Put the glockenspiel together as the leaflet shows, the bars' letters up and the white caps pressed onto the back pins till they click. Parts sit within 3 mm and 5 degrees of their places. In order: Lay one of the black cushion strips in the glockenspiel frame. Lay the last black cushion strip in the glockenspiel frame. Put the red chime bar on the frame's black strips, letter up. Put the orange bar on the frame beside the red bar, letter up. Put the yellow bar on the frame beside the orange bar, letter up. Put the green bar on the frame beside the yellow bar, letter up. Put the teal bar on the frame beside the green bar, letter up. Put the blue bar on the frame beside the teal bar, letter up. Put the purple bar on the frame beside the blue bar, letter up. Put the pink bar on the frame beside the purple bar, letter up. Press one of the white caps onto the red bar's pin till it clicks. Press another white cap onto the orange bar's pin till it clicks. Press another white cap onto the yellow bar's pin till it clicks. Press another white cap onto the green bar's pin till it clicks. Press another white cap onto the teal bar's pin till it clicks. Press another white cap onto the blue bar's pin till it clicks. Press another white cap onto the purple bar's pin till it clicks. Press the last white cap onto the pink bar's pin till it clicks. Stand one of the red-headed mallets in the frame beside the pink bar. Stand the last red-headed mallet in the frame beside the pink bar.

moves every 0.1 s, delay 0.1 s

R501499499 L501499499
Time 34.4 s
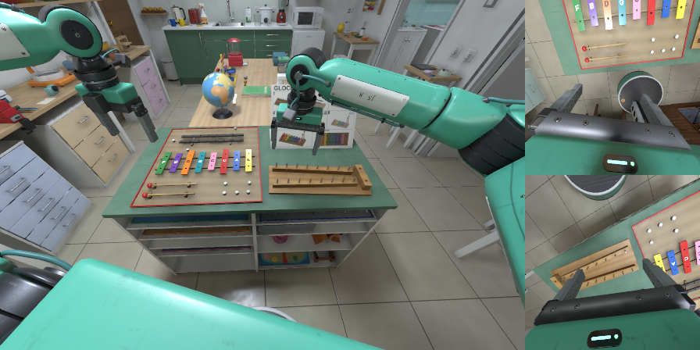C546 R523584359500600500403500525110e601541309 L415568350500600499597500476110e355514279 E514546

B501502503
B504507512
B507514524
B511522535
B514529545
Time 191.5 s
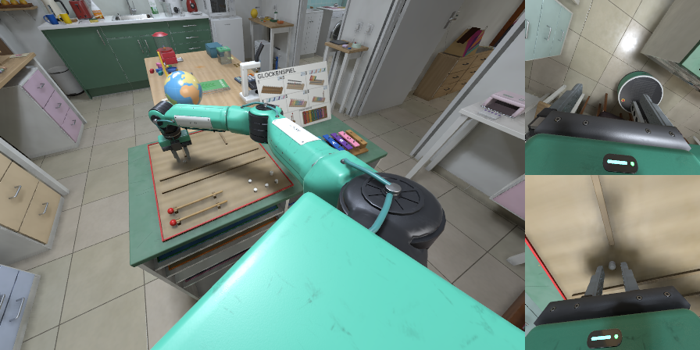C548 R414636396501600501592499540032e503574369 L353567216501600500569500573110e385513129 E454548

R502504500
R502505500
R501505500
R501504500
R501504500
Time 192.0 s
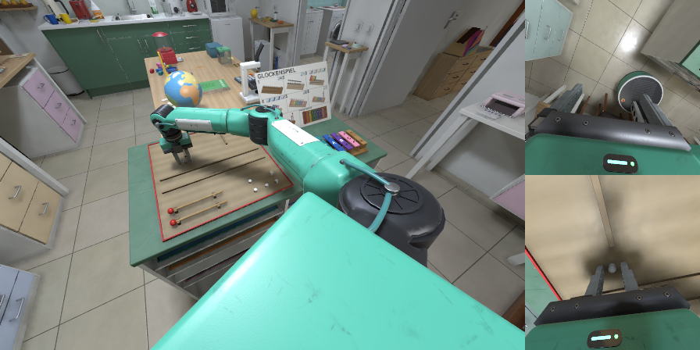C548 R414639395501600501592499540032e503576369 L353567216501600500569500573110e385513129 E454548

R501504500
R501504500
R502504500
R501499500
hold
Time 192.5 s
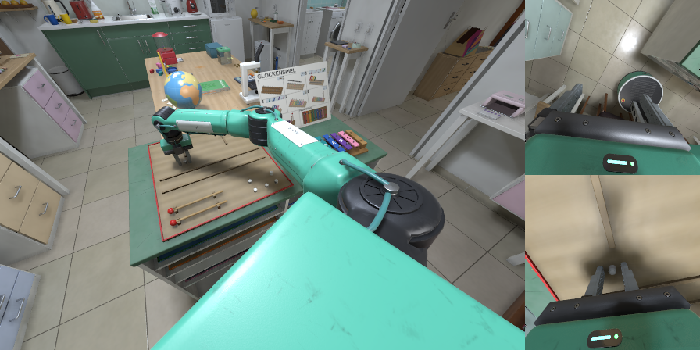C548 R413640396501600501592499540032e502576369 L353567216501600500569500573110e385513129 E454548

hold
R502499500
hold
hold
R501499500500500500468
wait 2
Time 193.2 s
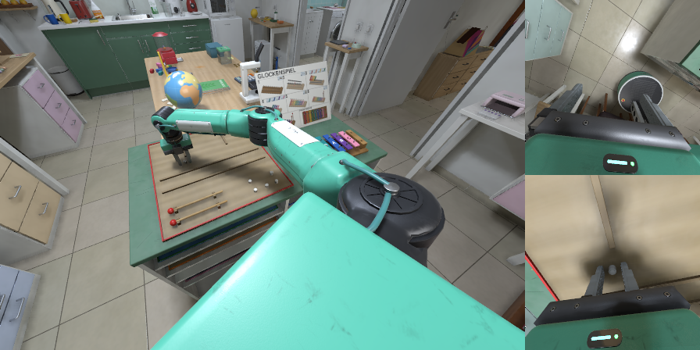C548 R414640396501600501592499540015e502576369 L353567216501600500569500573110e385513129 E454548

hold
hold
hold
R502487500
R504474500
R515469502
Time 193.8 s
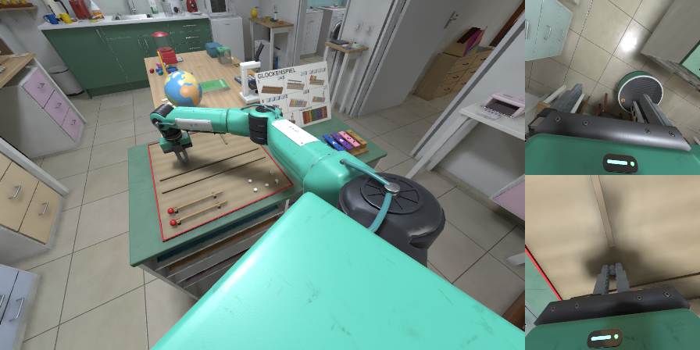C548 R414635396501600501592499540013e504574370 L353567216501600500569500573110e385513129 E454548

R527471503
R541479506499500501500
R550489507
R555494508
R555494507
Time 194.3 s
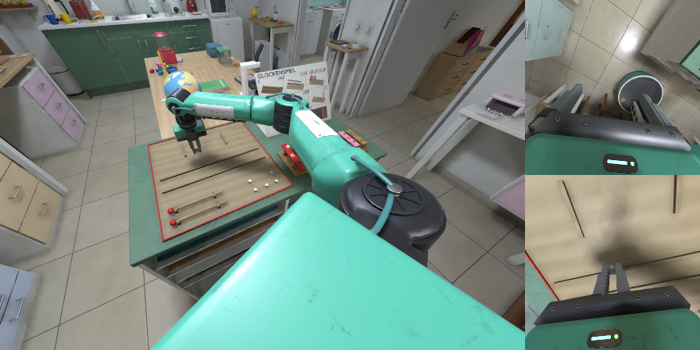C548 R436625399499600501592500540013e527570376 L353566216501600500569500573110e385513129 E454548

R554494507
R553494507
R554494508
R554494508
R554493507
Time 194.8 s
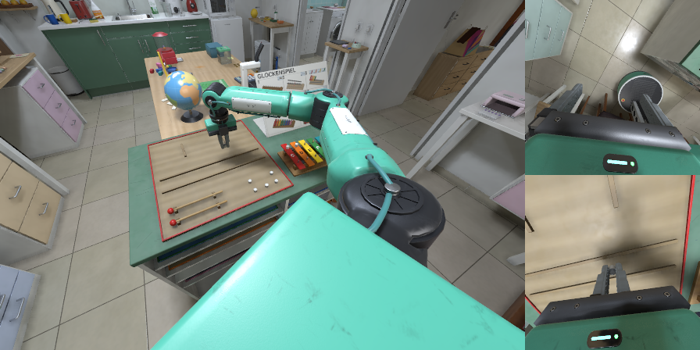C548 R465622403500600501592500540013e555568376 L352566216501600500569500573110e384513129 E454548

R554493507
R553493507
R553494507
R553495507
R553495508
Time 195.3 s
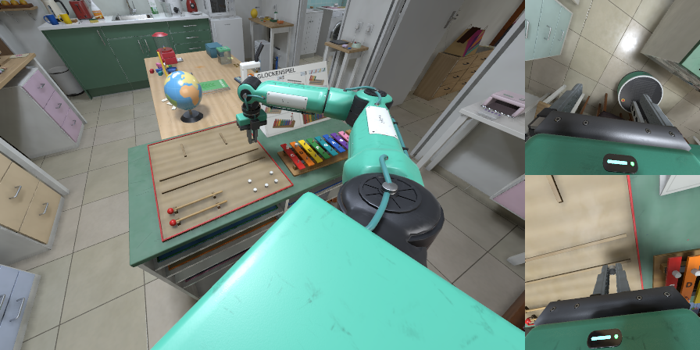C548 R495619408500600501592500540013e580563369 L352566216501600500569500573110e384513129 E454548

R554496508
R554498507
R553499507
R554499507
R553500507500501500500
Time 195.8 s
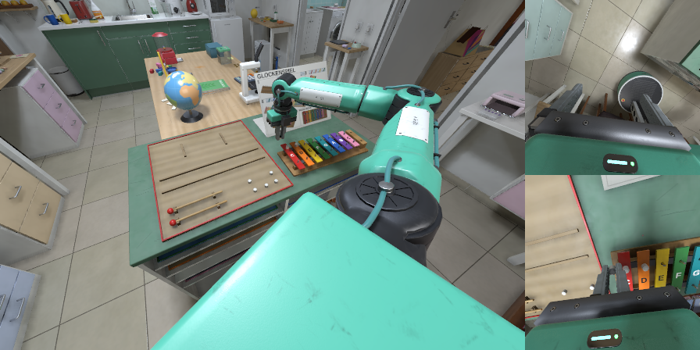C548 R524618412500600500592500540013e600558358 L352566217501600500569500573110e384513129 E454548

R552501507
R548502507
R540504505
R526510503
R512515501
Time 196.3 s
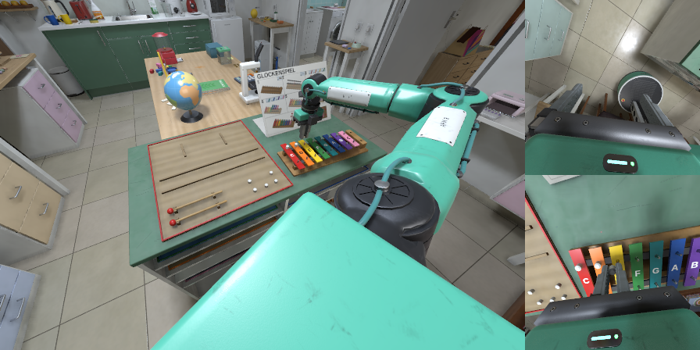C548 R547621416500600500592500539013e611553349 L352566217501600500569500573110e384513129 E454548

R504510500
hold
hold
hold
hold
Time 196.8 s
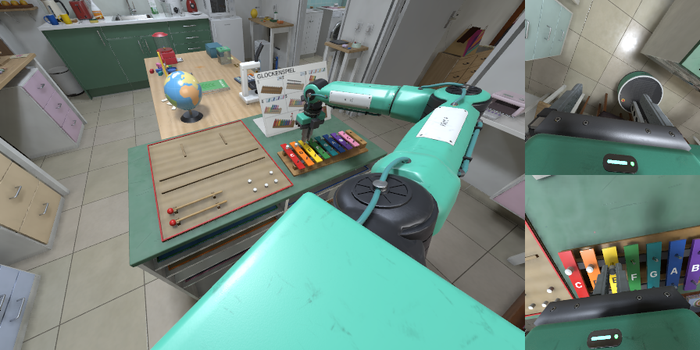C548 R548624416500600500592500539013e611553348 L352566217501600500569500573110e384513129 E454548

R500499499
R499499498
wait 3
R500500499
R500502499
R500504499
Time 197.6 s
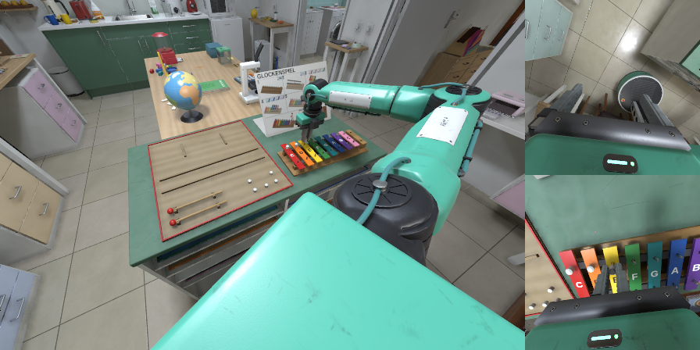C548 R548625415500600500592500539013e611553348 L352566217501600500569500573110e384513129 E454548

R501504499
R501504499
R500504499
R500503499
R500503499
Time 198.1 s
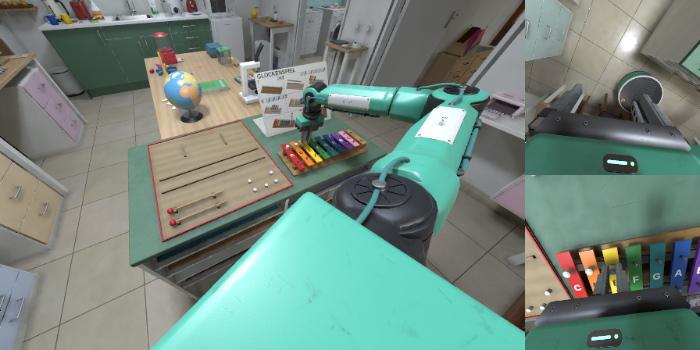C548 R548627415500600500592500539013e610553349 L352566217501600500569500573110e384513129 E454548

R500504499
R500504499
R501504499
R501507499500499500500
R501508499
